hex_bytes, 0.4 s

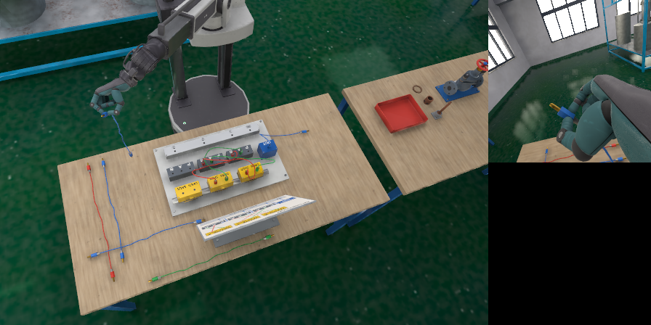R -383 953 613, -5 55 -83, -100 -6 2, 0, tips 19 36 104, 19 59 104, 7 33 72, -8 29 65, -18 31 58. Base. Camera 2276, 8 90 43, 100 -9 0

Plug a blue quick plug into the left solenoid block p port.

AC888357C79F909889FE7800800800800800800800800800800800800800800800800800800
